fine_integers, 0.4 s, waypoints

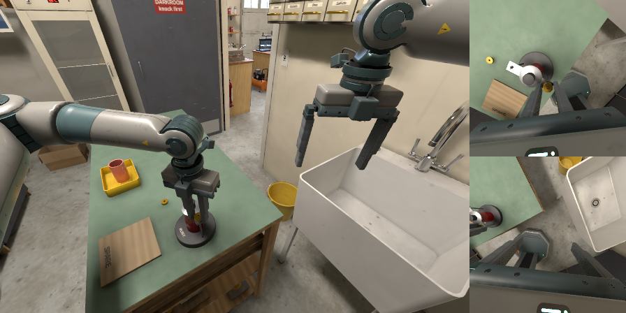R 488 -188 1180, 0 0 -100, 0 -100 0, 128. L 451 132 995, 0 0 -100, -24 -97 0, 31. Base. Camera 143 6 1441, 80 6 -60, 7 -100 0
48783,-18829,118001,-31414,11,43,12800,45095,13201,99545,-31192,3738,66,3094,0,0,0

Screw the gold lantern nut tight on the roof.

48791,-18807,118035,-31412,8,27,12800,45096,13221,99633,-29392,-11150,66,3093,4,4,0
